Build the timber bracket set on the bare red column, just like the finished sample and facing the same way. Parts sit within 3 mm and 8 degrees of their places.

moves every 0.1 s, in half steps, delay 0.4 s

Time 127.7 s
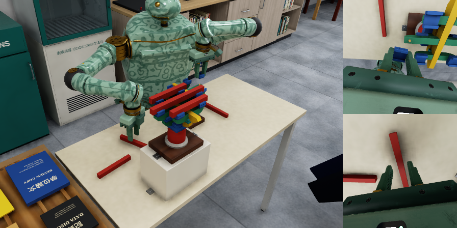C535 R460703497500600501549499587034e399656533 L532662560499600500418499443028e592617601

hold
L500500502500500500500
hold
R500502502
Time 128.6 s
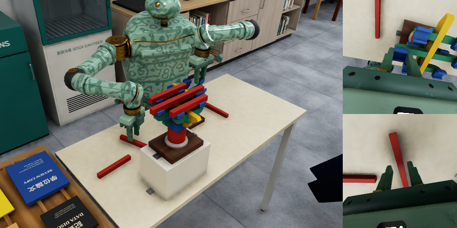C535 R460704497500600500549500587034e399656533 L531666554500600499426499433028e589619597

R500508502 L500508502500502500500
hold
L500500500
hold
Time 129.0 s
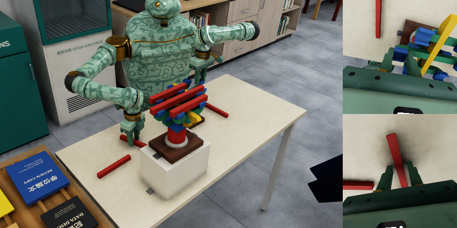C535 R460710497500600500549500587034e399660534 L532667554499600501427500432028e589620597

hold
R500498500500502502466 L500500502500500500511
hold
hold
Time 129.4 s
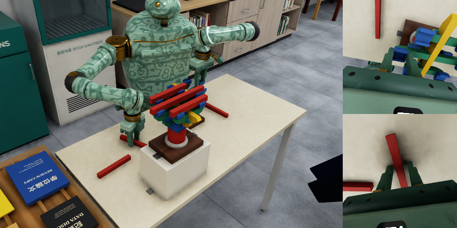C535 R460711497500600500549500587034e399660534 L532668554499600501426500433028e589621597

hold
R500496502 L500496500
R500482502 L500478500
R500462500498498500500 L504462503500500500494
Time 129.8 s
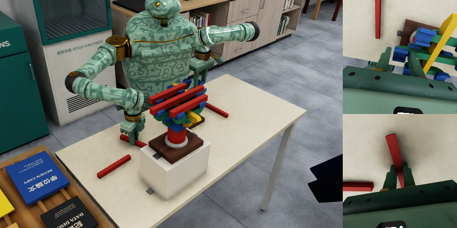C535 R460711497500600500550500587015e399660533 L532668554499600501426500433039e589621597

R498438500500494500500 L523458511
R500422502500488500500 L548464517
R502408502500478500500 L569488524498498500500
R504400503500470500500 L577516527
R505396505500466500500 L569542524500498500500
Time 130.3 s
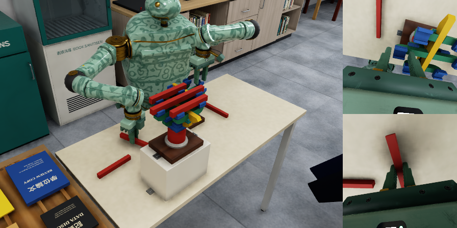C535 R460707497500600499549501587015e399658533 L532664554499600501426500433035e589618598

R507396507500464500500 L556564518
R511398510502464500500 L538578514500498498500
R514400512502466500500 L527584510
R524402518500466500500 L517588509500498500500
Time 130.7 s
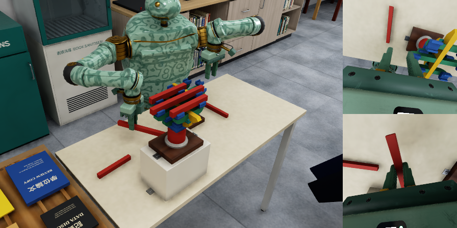C535 R461688498500600499535501594015e400648532 L546662558499600500427499432033e598618607

R533408525498464500500 L509590505498498500500
R547420535500464500500 L505584505498498500500e508536499
R558434543500464500500 L501572504e505532497
R569458552500464500500 L500556502
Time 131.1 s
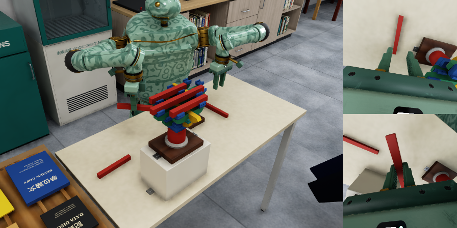C535 R463665499501600500508500600015e404633533 L555678561500600500428500431033e606628612

R577480558500466500500 L500540502
R578502560500466500500 L500518500
R578520560500464498500 L500504502
R577536558500464498500
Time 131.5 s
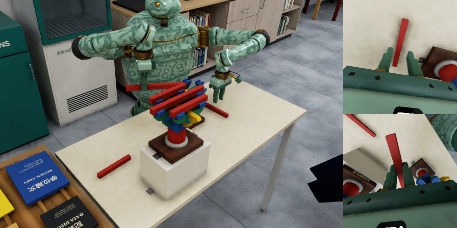C535 R473647506500600500480500598015e413620534 L557697562500600500429499430033e609637612

R571546555502466498500
R562550547502470498500
R551550540500478498500 L498498500
R536544528500488498500
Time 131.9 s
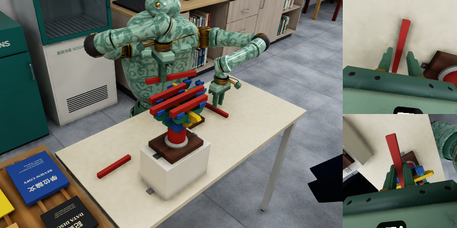C535 R491647519500600499454501589015e426618533 L557703562499600500429499430033e609640612

R522536517500494498500
R509520509e509526493
Re503514496
hold
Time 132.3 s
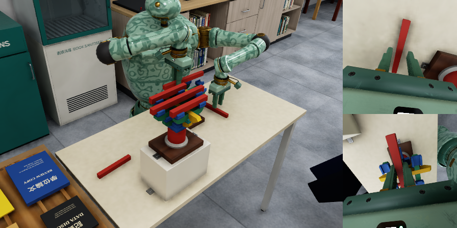C535 R506659530500600500434500575015e439626530 L557703562499600499429499430033e609640612

hold
R500502500498498500500 L502516500500498498500
R500506500498496502500 L504534499
R500510500 L502534500500500498500
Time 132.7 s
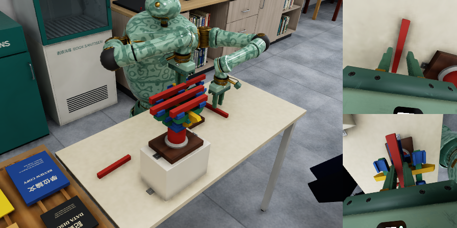C535 R508663531501600500433501574015e440629529 L557703562499600499429499430033e609640612

R500508502 L502526502
R498508502498502500500 L500516502500500500500
R500508502 L500508502
R500504502500502500500
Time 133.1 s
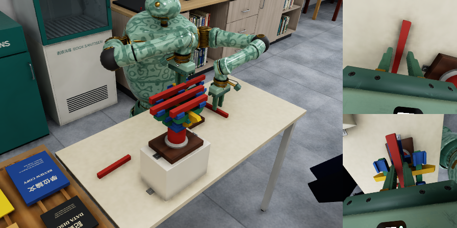C535 R508663531500600499432501573015e440629529 L557706562500600500429500429033e609642611

L500500500
hold
hold
R500500500500500500511 L498498502500500500466
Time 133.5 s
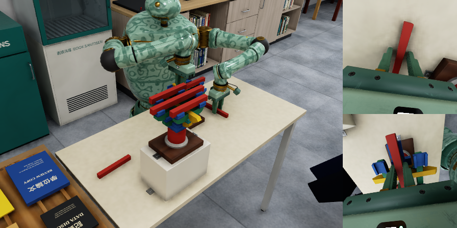C535 R508666531500600498433501574015e440631529 L557711562501600500429500429033e609645611

hold
hold
hold
R500494502 L500496500
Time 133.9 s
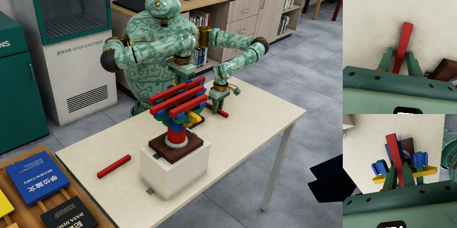C535 R508666531500600498433501574016e440631529 L557711562501600500429500429033e609645611

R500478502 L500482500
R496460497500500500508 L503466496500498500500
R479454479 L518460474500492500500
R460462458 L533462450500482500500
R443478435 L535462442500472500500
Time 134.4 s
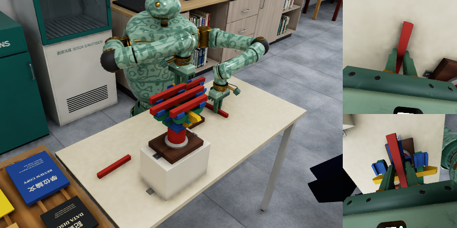C535 R508666531500600498433501574026e440631529 L557711562501600500429500429015e609645611

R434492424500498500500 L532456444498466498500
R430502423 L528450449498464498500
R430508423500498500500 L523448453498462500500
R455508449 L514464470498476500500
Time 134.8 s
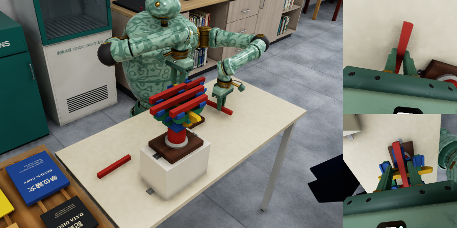C535 R502656525500600499433501574034e433624530 L562702554500600500437500423016e607640609

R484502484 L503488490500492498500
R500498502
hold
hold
